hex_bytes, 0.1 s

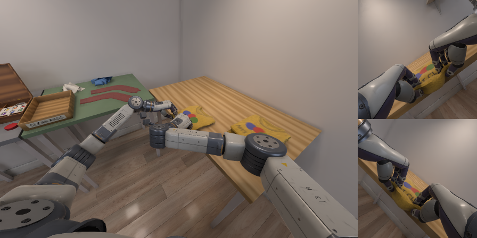R 24 432 456, 27 85 45, 52 -52 68, 4, tips 16 32 125, 22 52 126, 5 51 126, -13 48 122, -28 49 110. L -24 431 533, 55 83 7, -78 54 -31, 3, tips 15 -34 125, 20 -53 126, 3 -51 127, -13 -48 122, -27 -49 109. Base. Head 17 40. Camera 455, 0 64 76, 100 0 0

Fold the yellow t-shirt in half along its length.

800800800800800800FFF800800800800800800800800800800800800800800800800800800800800800FFF800800800800800800800800800800800800800800800800800800800800
